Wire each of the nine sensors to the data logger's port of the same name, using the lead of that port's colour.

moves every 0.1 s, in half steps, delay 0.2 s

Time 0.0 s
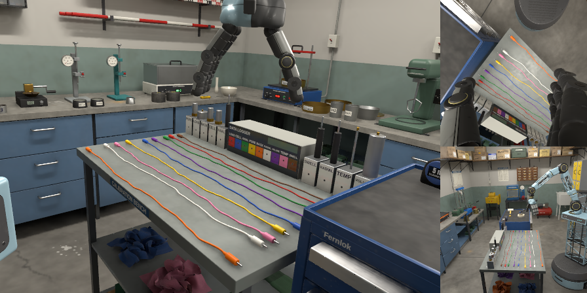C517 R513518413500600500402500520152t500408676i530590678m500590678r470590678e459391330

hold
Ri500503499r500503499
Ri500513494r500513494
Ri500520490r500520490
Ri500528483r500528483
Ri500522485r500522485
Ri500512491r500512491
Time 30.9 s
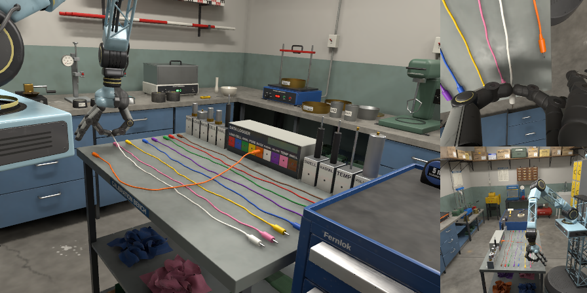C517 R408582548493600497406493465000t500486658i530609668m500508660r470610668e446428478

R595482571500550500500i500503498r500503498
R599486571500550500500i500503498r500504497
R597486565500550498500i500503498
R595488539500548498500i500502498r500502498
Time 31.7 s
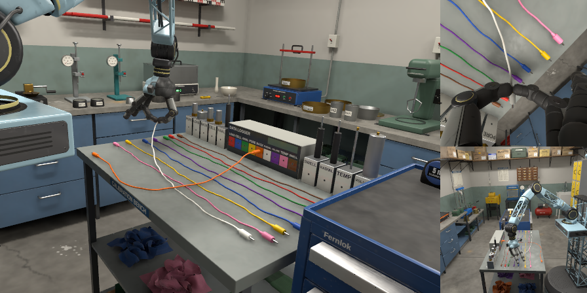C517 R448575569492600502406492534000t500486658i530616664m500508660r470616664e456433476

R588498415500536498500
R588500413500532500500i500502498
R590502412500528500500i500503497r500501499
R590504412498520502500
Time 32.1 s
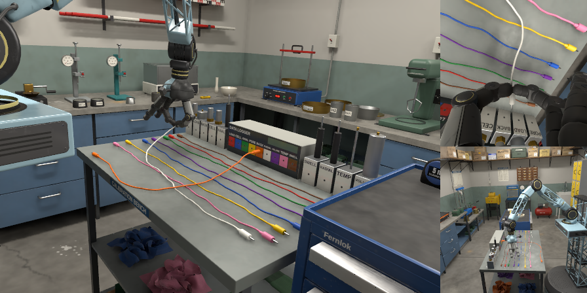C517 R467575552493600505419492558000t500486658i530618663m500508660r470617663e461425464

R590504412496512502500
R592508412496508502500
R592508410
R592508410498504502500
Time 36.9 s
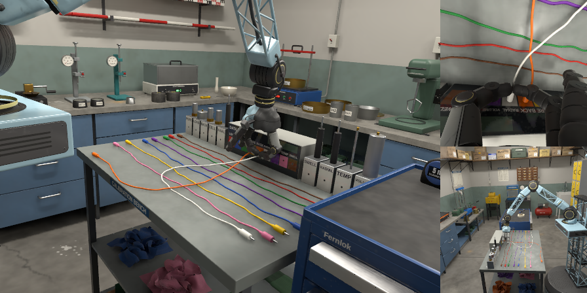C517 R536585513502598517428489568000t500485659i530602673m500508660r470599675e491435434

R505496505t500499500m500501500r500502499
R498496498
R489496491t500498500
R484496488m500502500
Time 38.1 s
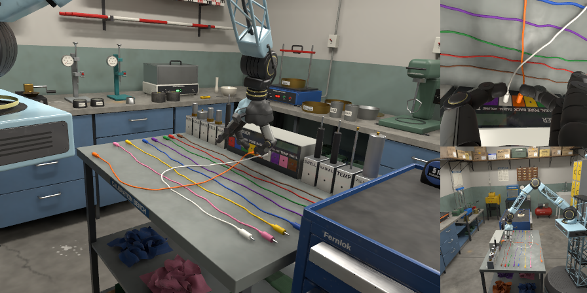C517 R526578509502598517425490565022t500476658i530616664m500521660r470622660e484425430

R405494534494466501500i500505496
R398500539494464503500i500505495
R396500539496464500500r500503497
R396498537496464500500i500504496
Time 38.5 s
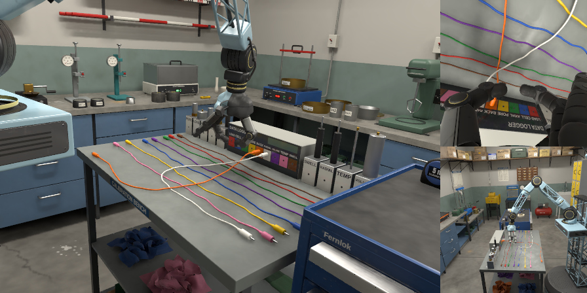C517 R507576515498599514412491547023t500476658i530621660m500522660r470622659e479422434

R396498537496462500500i500503497
R396500537496462500500i500503497
R398500537496464500500
R396498539496464498500i500503497
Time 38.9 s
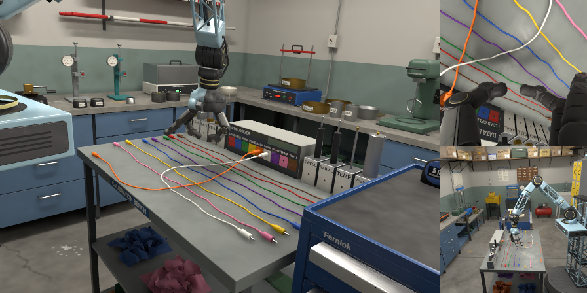C517 R485576523495599510403493522023t500476658i530620661m500522660r470622659e473420441

R396500539496464498500i500503497
R396500537496464498500i500503497
R396500537496464498500i500503497
R396498539498464498500i500503497
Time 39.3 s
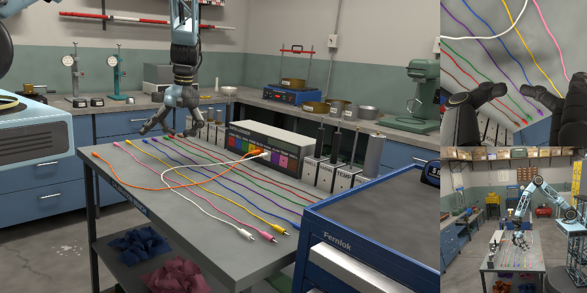C517 R463576531494600506400495496023t500476658i530618663m500522660r470622659e467420451

R396500539498464498500
R398500537498464498500
R398500537496464498500
R398498537498464498500i500506495
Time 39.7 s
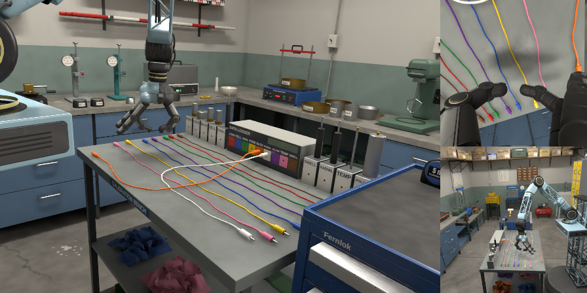C517 R441576539495600502405496470023t500476658i530616665m500522660r470622659e459421461

R396498537498464498500
R405500534498466496500
R417500530500470496500i500505496
R438500522500478498500i500505496
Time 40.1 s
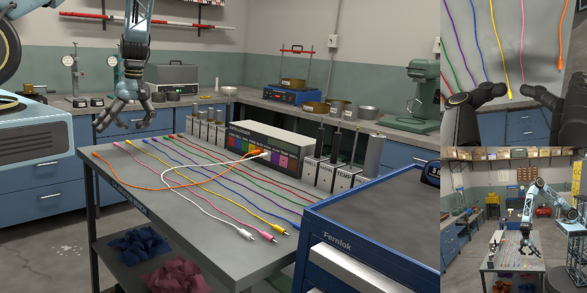C517 R420576547497600499416497446023t500476658i530618663m500522660r470622659e451424471

R461498513500488500500i500505496
R483500506500494500500i500504496
R496500502
hold
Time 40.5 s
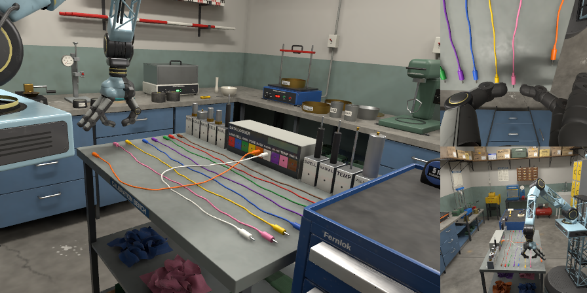C517 R411576550499600498423498437023t500476658i530623659m500522660r470622659e446426476

hold
R500510498
R500522498
R498542496500498502500
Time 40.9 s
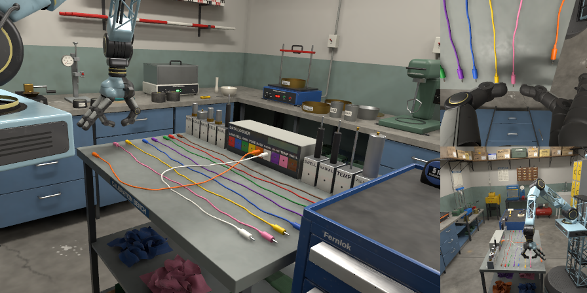C517 R411577550499600498423498437023t500476658i530624657m500522660r470622659e447426476

R498556496500496502500
R497566494500494502500
R498562496
R498550496500498500500
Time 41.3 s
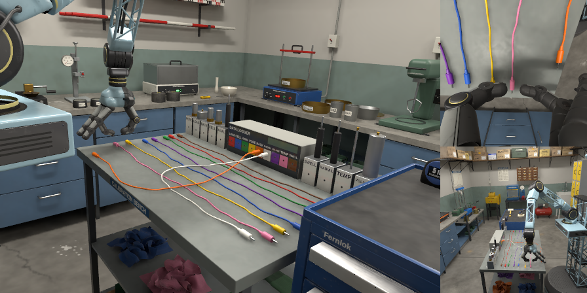C517 R410588549498600498424497435023t500476658i530624657m500522660r470622659e447433481

R500534496
R500520498
R500510500
hold
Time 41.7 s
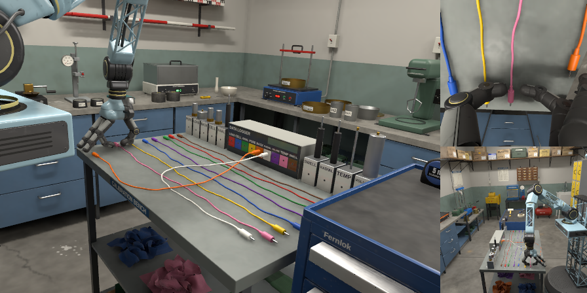C517 R410596549498600498425497434022t500476658i530624657m500522660r470622659e447437485

hold
hold
R500500498t500503500m500497500r500503497
R500496498t500504500m500495500
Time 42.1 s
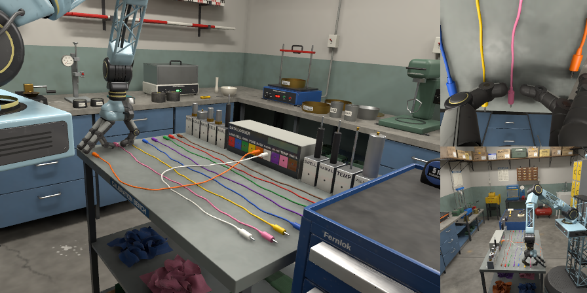C517 R410596549498600499425497434022t500477657i530624657m500522660r470622659e447437485

R500496500t500504500
Rt500504500m500495500r500503497
Rm500495500
Rt500503500m500495500
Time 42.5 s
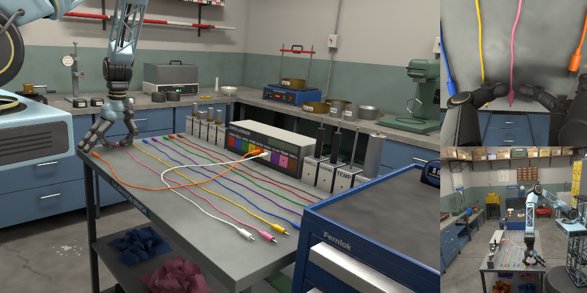C517 R410596549498600498425497434013t500480657i530624657m500517660r470621660e447437485

Rt500503500m500495500
Rt500504500m500495500
Rt500504500m500495500
Rt500504500m500495500
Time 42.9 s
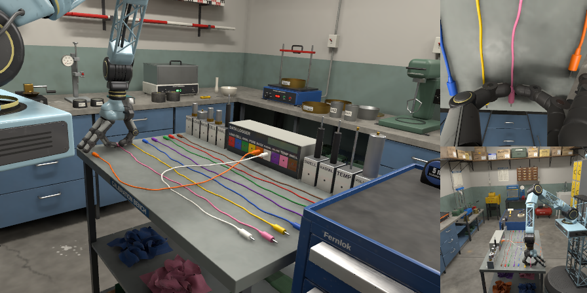C517 R410596549498600498425497434004t500484658i530624657m500511660r470621660e447437485

Rt500499500m500499500
R500498500t500501499i500499501m500497498r500503497
R500492500t500502498i500494505m500496497r500499500
R500484500i500493506r500497502
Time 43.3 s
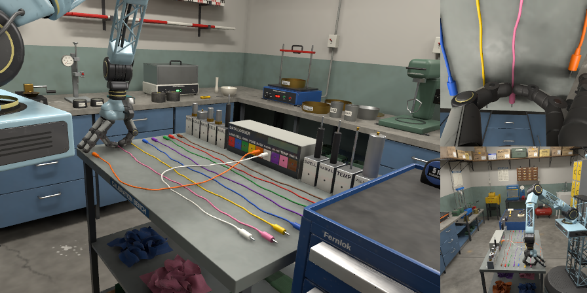C517 R410595549498600498425497434001t500485658i530624657m500509660r470621660e447437485

R500474498t500504498i500492506m500495498r500497502
R500470500i500492506m500495497r500498502
R500478500i500492506m500494497r500499501
Rt500505498i500492505m500493496r500499501
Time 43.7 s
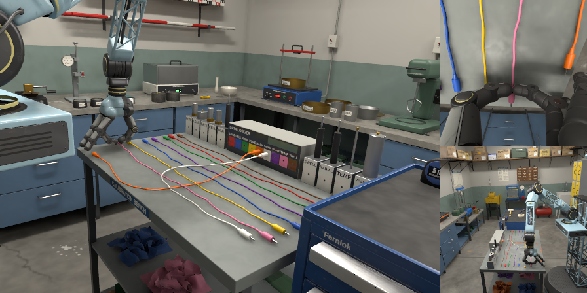C517 R410591549498600498425497434000t500486657i530616664m500508660r470612667e447434483

Ri500492505r500497502
Ri500492505r500496502
R502498500t500504498i500492505r500497502
R504490502500502502500t500503498i500492505m500494497r500496503
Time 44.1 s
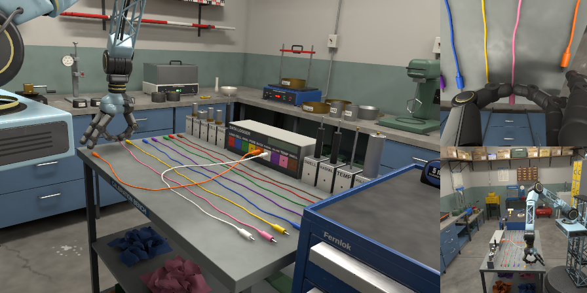C517 R410590549498600498425497434000t500486658i530606670m500508660r470609669e447434482

R511478507498508502500t500502499i500493504m500495498r500495503
R524464515497520504500i500497501m500496498r500499500
R537458526495532505500i500501499r500503498
R557460539497544504500i500505497r500502498
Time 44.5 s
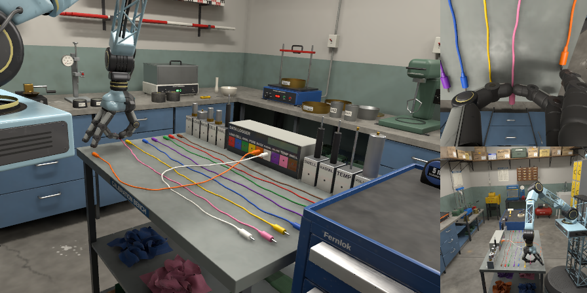C517 R412585550496600497421495439000t500486658i530598675m500508660r470605672e449433480

R570468548497554504500i500506497m500497498
R581476555498560502500i500506497r500501499
R587482556500564500500t500501499i500505497r500500499
R589484552500564500500i500504497r500501499
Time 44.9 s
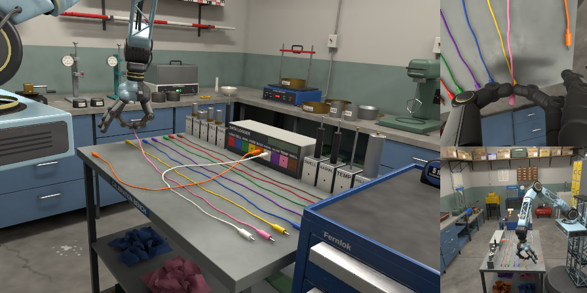C517 R426578560492600497404491473000t500486658i530604672m500508660r470607670e454433477

R589486539500560500500i500503498
R588490513502554498500
R587492483502550498500i500502499r500502499
R584494449500544498500i500502499
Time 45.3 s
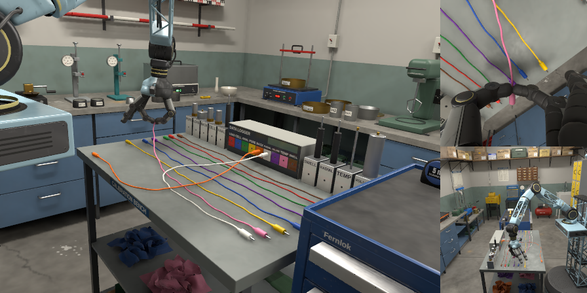C517 R445576568491600501402491516000t500486658i530608669m500508660r470607669e456434477

R588498427500540500500r500502499
R586502415500538500500
R588500413500538500500
R584500413500534500500
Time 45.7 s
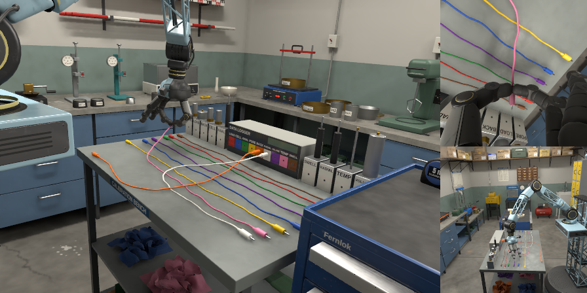C517 R463575554492600504412491546000t500486658i530610668m500508660r470610668e461428467

R586502413500530500500
R588504413498524500500
R590506412498518502500
R588508413498510502500
